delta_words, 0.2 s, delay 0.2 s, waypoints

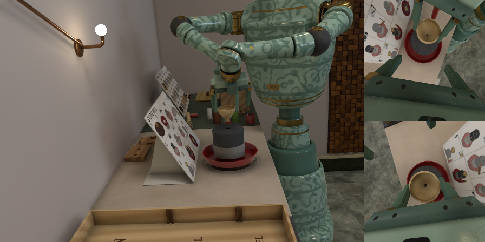R 136 378 1312, -7 90 -42, -98 0 18, 71. L 142 332 1214, 0 91 41, 100 -1 2, 110. Base. Camera 603, -3 30 95, 99 10 0

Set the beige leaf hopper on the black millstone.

R right 3 down 12 near 3 tipaway 0 close 6 L right 0 cw 1 B500500500
